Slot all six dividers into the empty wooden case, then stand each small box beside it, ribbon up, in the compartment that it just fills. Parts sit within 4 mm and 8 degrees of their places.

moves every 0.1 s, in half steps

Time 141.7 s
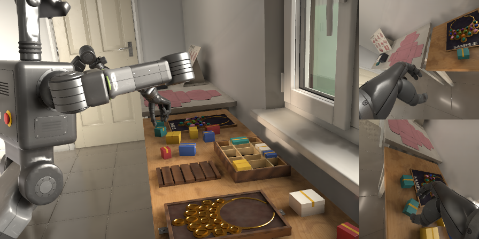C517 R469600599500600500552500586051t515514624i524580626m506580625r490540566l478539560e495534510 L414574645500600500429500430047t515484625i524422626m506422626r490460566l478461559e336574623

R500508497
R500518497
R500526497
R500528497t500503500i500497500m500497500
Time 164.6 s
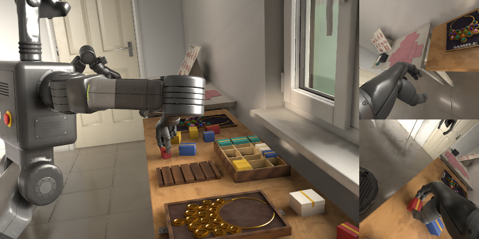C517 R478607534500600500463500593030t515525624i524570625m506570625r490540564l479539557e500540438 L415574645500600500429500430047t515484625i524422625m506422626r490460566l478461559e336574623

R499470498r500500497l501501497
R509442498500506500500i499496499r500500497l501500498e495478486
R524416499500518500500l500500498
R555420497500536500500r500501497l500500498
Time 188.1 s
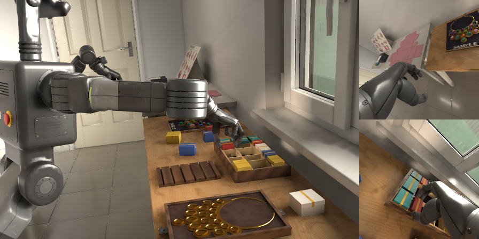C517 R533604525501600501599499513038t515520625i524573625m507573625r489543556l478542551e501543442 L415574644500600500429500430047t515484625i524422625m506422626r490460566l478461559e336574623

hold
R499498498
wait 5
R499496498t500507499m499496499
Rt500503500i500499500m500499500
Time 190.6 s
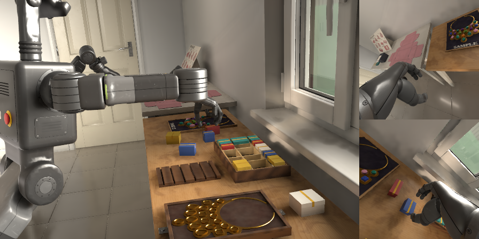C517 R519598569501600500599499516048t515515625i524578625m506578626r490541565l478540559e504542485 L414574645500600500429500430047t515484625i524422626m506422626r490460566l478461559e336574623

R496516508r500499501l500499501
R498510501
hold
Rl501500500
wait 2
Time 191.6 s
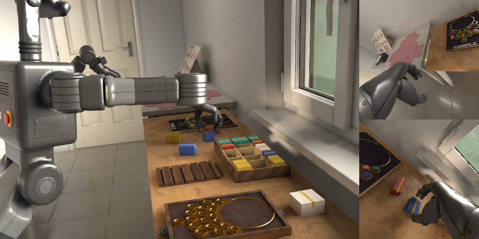C517 R520603570501600500598499517048t515515625i524578625m506578626r490540566l479539559e504546487 L414574645500600500429500430047t515484625i524422626m506422626r490460566l478461559e336574623

R500522500t500506500i500495500m500494500
R499516498i500495500
R499508498t500505500i500495500m500494500
Rt500502499i500499500m500498499
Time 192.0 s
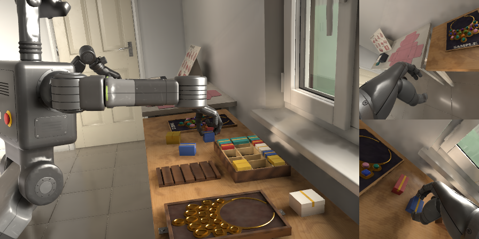C517 R520607570500600501598500517039t515519625i524573626m506573626r490540566l479539559e504548487 L414574645500600500429500430047t515484625i524422625m506422626r490460566l478461559e336574623

Rt500507498i500497499m500497498r500500499l500500499
Rt501510498i499496499m500496498r500500497l501500497
Rt501509499
Rr500500497
R499494498r500500497l501500497
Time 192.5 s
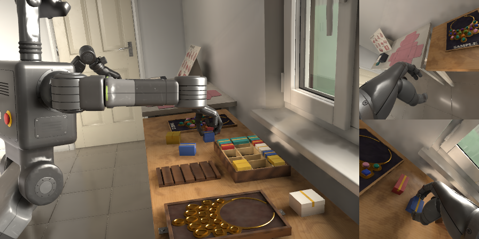C517 R520607570500600500598500517038t515520624i523573625m507573625r490540563l479539557e504548487 L414574645500600500429500430047t515484625i524422625m506422626r490460566l478461559e336574623

R499476498
R500450493r500500497e504472495
R507422470r500501497l500500498
R515414436
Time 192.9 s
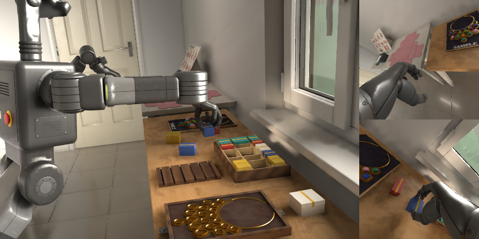C517 R520599568500600500598500518038t515520624i523573625m507573625r490540559l479539554e505543484 L414574645500600500429500430047t515484625i524422625m506422626r490460566l478461559e336574623

R525440397500502500500
R531476367r500501498l500501499e504486375
R536496351498504501500e494492358
R536498351e480496355
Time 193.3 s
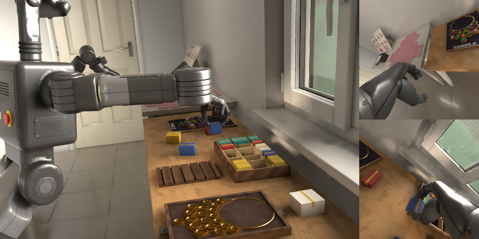C517 R526591544500600501599500516038t515520624i523573625m507573625r490541557l479540552e505539460 L415574644500600500429500430047t515484625i524422625m506422626r490460566l478461559e336574623

R538500350t500508498r500501499l500501499e466498356
R536498351500502500500
R534500358
R531502370
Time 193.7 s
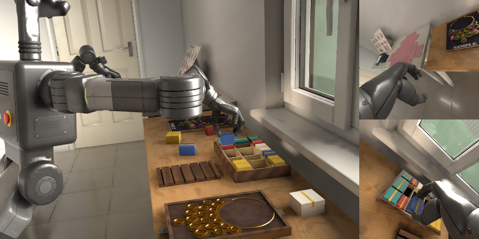C517 R532591517500600500599500515038t515520624i523573625m507573625r490542556l478541551e496539431 L415573644500600500429500430047t515484625i524422625m506422626r490460566l478461559e336574622

R524508398498502501500
R515514426
R508518464
R503518488
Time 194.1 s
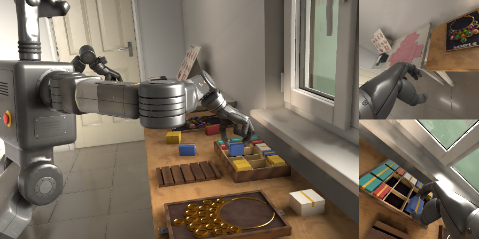C517 R537594498500600500599500514038t515520624i523573625m507573625r490542556l478541551e488539419 L415574644500600500429500430047t515484625i524422625m506422626r490460566l478461559e336574622

R499514498
R498510501
R498504501
hold
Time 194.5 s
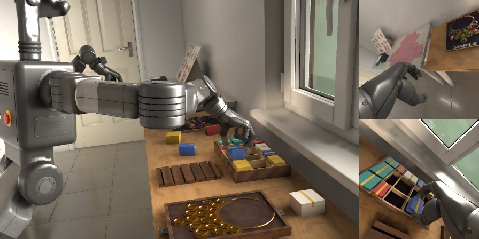C517 R537597498500600500599501514038t515520624i523573625m507573625r490542556l478541551e488539419 L415574644500600500429500430047t515484625i524422625m506422626r490460566l478461559e336574622

R497498500
R497498500
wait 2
R497498500502500499500
R494500499505498496500
R494502499
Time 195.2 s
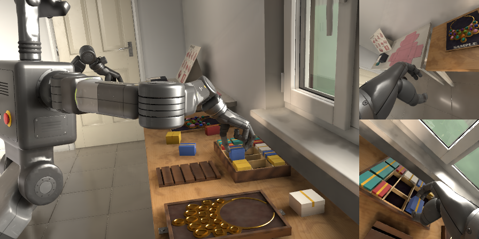C517 R537598498500600501599499514038t515520624i523573625m507573625r490542556l478541551e488539418 L415574644500600500429500430047t515484625i524422626m506422626r490460566l478461559e336574622

R496504498502498496500
R499506498
R499508498
R500506500
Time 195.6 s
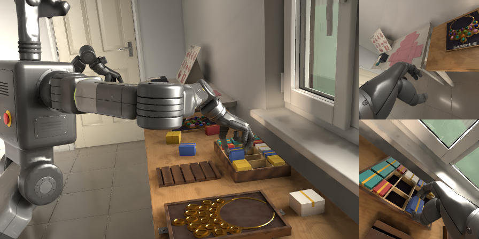C517 R537599498502600502599498515038t515520624i523573625m507573625r490542556l478541551e487539418 L415574644500600500429500430047t515484625i524422625m506422626r490460566l478461559e336574622

R499508498
R497508500
R497510500
R497510500
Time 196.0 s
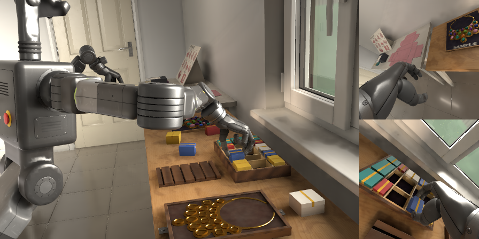C517 R537601498502600502599498515038t515520624i523573625m507573625r490542556l478541551e487540418 L415574644500600500429500430047t515484625i524422625m506422626r490460566l478461559e336574622

R499510498
R500508500
R498508501
R497508500
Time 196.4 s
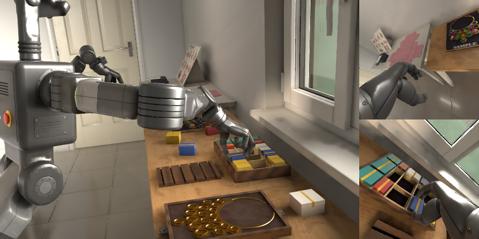C517 R537604498502600502599498515038t515520624i523573625m507573625r490542556l478541551e488540418 L415574644500600500429500430047t515484625i524422626m506422626r490460566l478461559e336574622

R497504500
hold
hold
Rt500505500i500497500m500497500l500501500
R499498498t500501500i500499500m500499500l500501500
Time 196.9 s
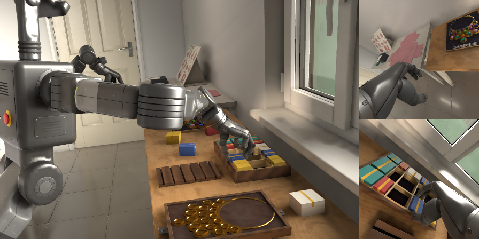C517 R537604498502600502599498515038t515520624i523573625m507573625r490542556l478541551e488540418 L415574644500600500429500430047t515484625i524422625m506422626r490460566l478461559e336574622

Rt500499500i500501500m500501500l500499500
Rt500498500i500501500l500499500
R497494500500500500500t500498500i500502500m500502500
R497486500t500497500i500502500m500502500
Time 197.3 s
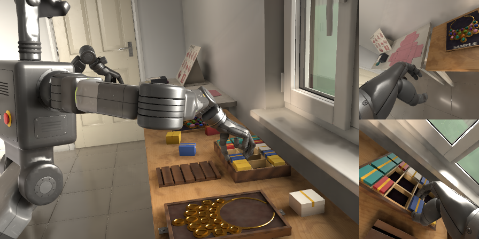C517 R537604497502600502599498515042t515518624i524575626m507575625r490542556l478541551e488540418 L415574644500600500429500430047t515484625i524422625m506422626r490460566l478461559e336574622

R499462498
R498442487500504500500i500502500m500502500r500499502l501500501
R493442443500514500500r500499504l501499503
R487458398500526500500
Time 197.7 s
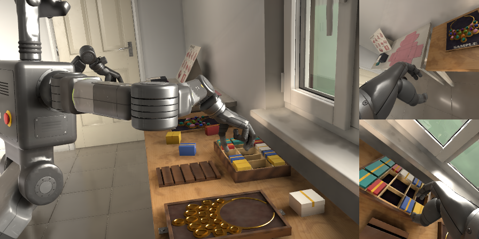C517 R536595490502600502600498509046t515517624i524577626m507577625r490541559l478540553e485539415 L415574645500600500429500430047t515484625i524422626m506422626r490460566l478461559e336574622

R484476365500534500500r500499506l500499506e418494424
R483490356500538500500e410500430
R482500354498538501500r500499505e407502435
R483498353498538501500r500500502l501500502
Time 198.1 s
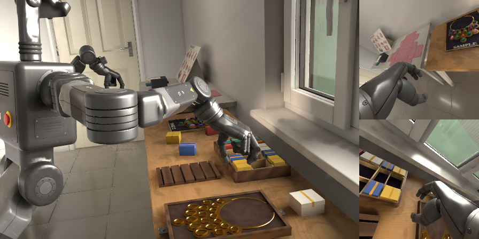C517 R533593461502600501598498482046t515516624i524577626m507577625r490540565l478539558e466538400 L415573644500600500429500430047t515484625i524422625m506422626r490460566l478461559e336574623

R484496355500538500500r500500502
R482502352498540501500
R483498356498538501500e413496470
R484498355498538501500e418500476
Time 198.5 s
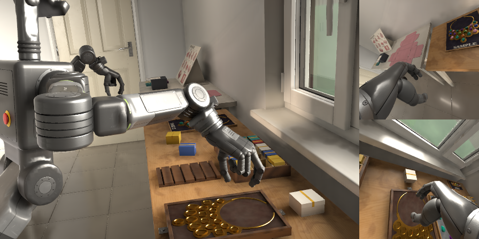C517 R529593431502600501590499456046t515516624i524577626m507577625r490540566l479539559e447536391 L414574644500600500429500430047t515484625i524422625m506422626r490460566l478461559e336574622

R485498352500538500500e425500483
R486496356500538500500e439496488
R483498353498540501500e450496493
R484498355498538501500e462498496
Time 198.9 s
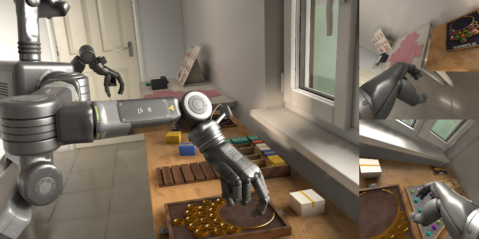C517 R526593400501600501574499433046t515516624i524577626m507577625r490540566l479539559e434536389 L414573644500600500429500430047t515484625i524422626m506422626r490460566l478461559e336574623

R484498355498538501500e470500497
R484496355498538501500e483500498
R483498353498540501500e492502499
R484498355500538500500
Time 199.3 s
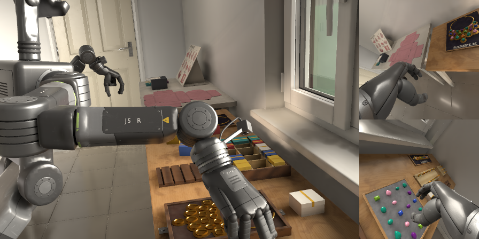C517 R522593370500600501554500416046t515516624i524578626m507577625r490540566l479539559e430536388 L414573644500600500429500430047t515484625i524422625m506422626r490460566l478461559e336574623

R485500359500538500500
R486502361497538500500
R488508380497532500500
R490516403497526500500
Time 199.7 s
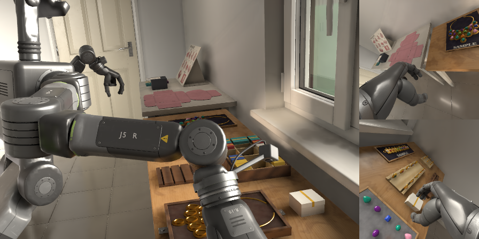C517 R519594345500600501534501406046t515516624i524578626m507577625r490540566l479539559e434537389 L414573644500600500429500430047t515484625i524422625m506422626r490460566l478461559e336574623

R495522436498518501500
R499524468498510501500
R501518492
R502512499
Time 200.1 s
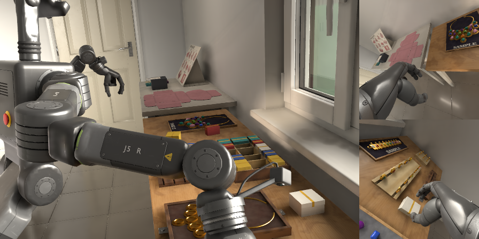C517 R519599336500600501525501403046t515516624i524578626m507577625r490540566l479539559e439540389 L414573644500600500429500430047t515484625i524422625m506422626r490460566l478461559e336574623

hold
hold
R501498504
hold
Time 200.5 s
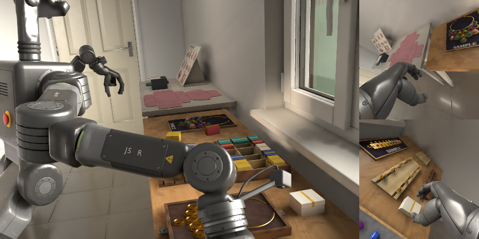C517 R519600336500600500526500403046t515516624i524578626m507577625r490540566l479539559e439540389 L414573644500600500429500430047t515484625i524422626m506422626r490460566l478461559e336574623

hold
hold
hold
R501496504
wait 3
R500506503500502500500
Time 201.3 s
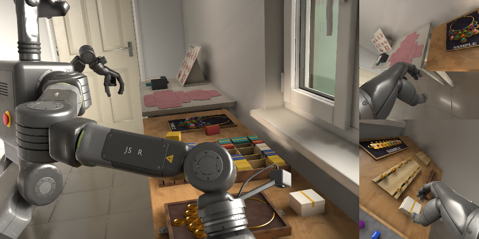C517 R519600336500600500526500403046t515516624i524578626m507577625r490540566l479539559e439540389 L414573644500600500429500430047t515484625i524422625m506422626r490460566l478461559e336574623

R498516504500506500500
R500524503
R498528501t500502501i500497500m500497500
R498522501t500504501i500495500m500495500
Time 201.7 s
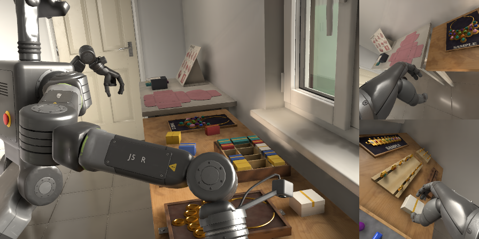C517 R519604336500600500523500403046t515516624i524577626m507577625r490540566l479539559e440542390 L414573644500600500429500430047t515484625i524422625m506422626r490460566l478461559e336574623

R500514503t500505500i500495500m500495500
R500506503t500505500i500495500m500495500
Rt500502500i500499500m500499500
Rt500506499i500497499m499497499r500500498l500500499
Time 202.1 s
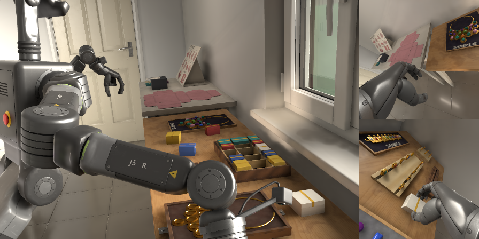C517 R518607336500600500523500403039t515519625i524573626m507573626r490540566l479539559e440542390 L414573644500600500429500430047t515484625i524422625m506422626r490460566l478461559e336574623

Rt501509498i500496499m499496498r500500497l500500497
hold
R500486503t501509499i499495500m500495499r500500497l501500497
R500466503i499495499r500500497l501501498
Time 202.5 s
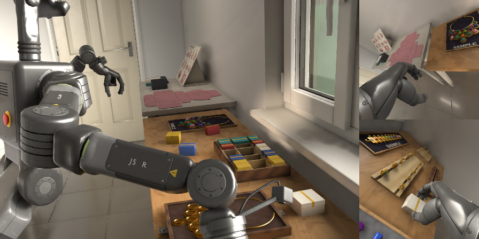C517 R519606336500600500523500403038t515520624i524573626m506573625r491540562l479539556e440542390 L414573644500600500429500430047t515484625i524422626m506422626r490460566l478461559e336574623

R501438514499496498500l501501498
R503414538500492500500r500500497l500500498
R506420575500482500500e464472495
R510454614500472500500t500510498r499500497l500500498e464484495
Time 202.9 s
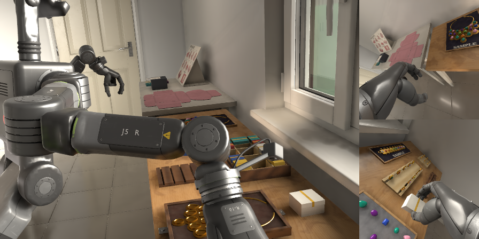C517 R519591347500600500532500405038t515520625i523572625m506572625r491540559l479540554e435536389 L414573644500600500429500430047t515484625i524422625m506422626r490460566l478461559e336574623

R512486640500468500500e465494496
R514498649500466500500
R514500649500464500500r500501499l500501499
R513500652501464502500
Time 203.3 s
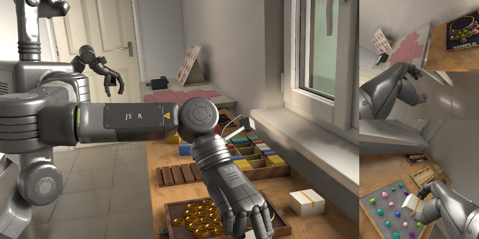C517 R522591376501600499554499416037t515520624i523572625m506572625r490540557l479540552e430535388 L414573644500600500429500430047t515484625i524422625m506422626r490460566l478461559e336574623

R512498650501464502500
R513498652503464500500r500501499l500501499e524504502
R514500649503464500500e535508504
R514500649503464500500e545508507
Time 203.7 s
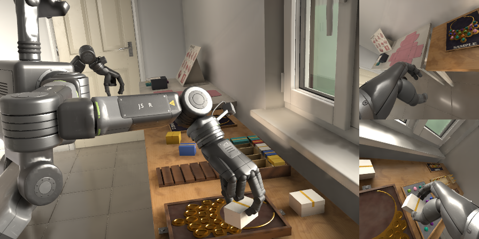C517 R525591402500600500571500429037t515520624i523572625m506572625r490541557l478542551e434535389 L414573644500600500429500430047t515484625i524422626m506422626r490460566l478461559e336574623

R514500649500464500500r500502499e557504510
R515498651500464500500e568504514
R514496649500464500500e577504520
R512498650501464502500e585506527
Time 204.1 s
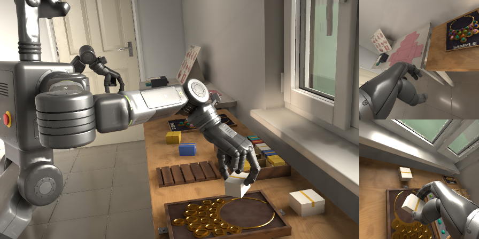C517 R528591433500600499586499449037t515520624i523572625m506572625r490543556l478542551e448536392 L414573644500600500429500430047t515484625i524422626m506422626r490460566l478461559e336574623

R511498646501464502500e591506535
R512500648500464500500e596508546
R513498645502466499500
R512500648500464500500
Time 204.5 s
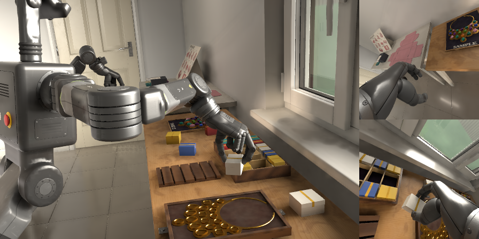C517 R531591467500600500597500475037t515520624i523572625m506572625r490543556l478542551e468537401 L415574644500600500429500430047t515484625i524422625m506422626r490460566l478461559e336575623

R511494646500464500500
R510498647500464500500
R511500639502468499500e580508585
R512500633502468499500e572504586
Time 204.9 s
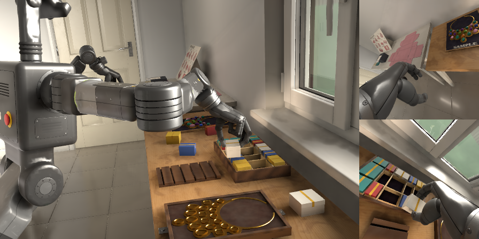C517 R534591496500600500600500500037t515520624i523572625m506572625r490543556l478542551e487539417 L415573644500600500429500430047t515484625i524422625m506422626r490460566l478461559e336574623

R507504614502472499500e556502578
R505510584500480500500
R503516550500488500500
R501518522502494499500
